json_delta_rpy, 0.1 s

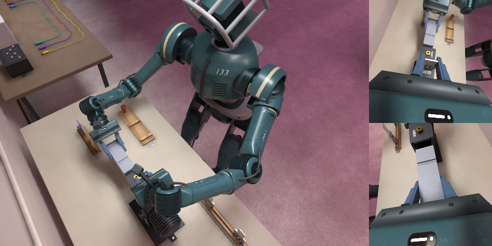R 528 -120 138, 16 74 -66, 98 -21 0, 48. L 568 86 258, -17 -73 -67, -97 23 0, 27. Base. Camera 751 418 1008, -46 -39 -79, -65 76 0

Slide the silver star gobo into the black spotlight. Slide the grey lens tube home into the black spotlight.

{"right": {"grip": 0.34}, "left": {"position": {"x": 0.0, "y": -0.1, "z": -6.9}, "grip": 0.00}}
